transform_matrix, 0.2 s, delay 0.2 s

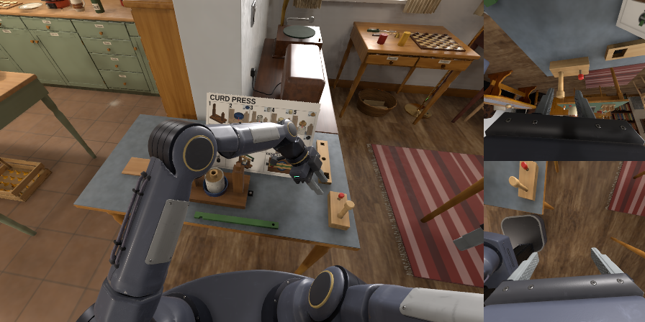R 139 -520 282, 0 0 -100, 0 -100 0, 103. L 385 -299 146, -36 -60 -71, 82 -56 6, 41. Base. Head -6 50. Camera 48 -10 711, 63 -7 -77, -11 -99 0
right matrix: 1.000 -0.003 -0.002 0.139 -0.003 -1.000 -0.001 -0.520 -0.002 0.001 -1.000 0.282; gripper: 0.103
left matrix: 0.436 0.824 -0.361 0.385 0.566 -0.563 -0.602 -0.299 -0.699 0.058 -0.713 0.146; gripper: 0.041
base: 0.000 0.000 0.000
head: -0.105 0.881

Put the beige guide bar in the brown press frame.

left matrix: 0.306 0.861 -0.406 0.388 0.506 -0.508 -0.697 -0.390 -0.806 0.008 -0.591 0.116
